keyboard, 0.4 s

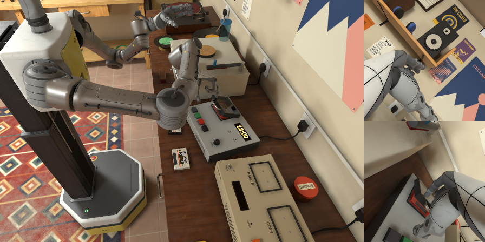R 119 700 807, 14 92 -37, 96 -3 28, 48, tips 12 7 134, 16 95 135, 7 47 80, -11 43 71. L 2 429 1059, 76 -17 -63, -56 30 -77, 104, tips 9 10 133, 25 -112 135, 7 -113 135, -11 -113 131. Camera 826, 0 73 68, 100 0 0

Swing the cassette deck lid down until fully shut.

R> a12 f20 s5
